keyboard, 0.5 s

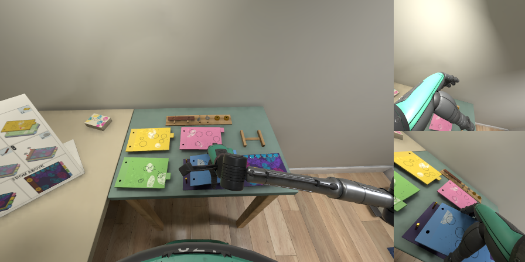R 52 518 269, -4 100 3, -3 -3 100, 96, tips 15 -16 121, 21 109 123, 4 108 125, -12 109 120, -28 101 104. L -59 36 367, 82 51 24, 36 -14 -92, 96, tips 15 12 123, 21 -106 124, 4 -106 125, -13 -107 122, -28 -104 102. Base. Head 0 48. Camera 565, 0 77 64, 100 0 0

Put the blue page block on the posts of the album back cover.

R> d4 r4 w1 i2 j11 x1 thumb 1 0 0 index 0 2 0
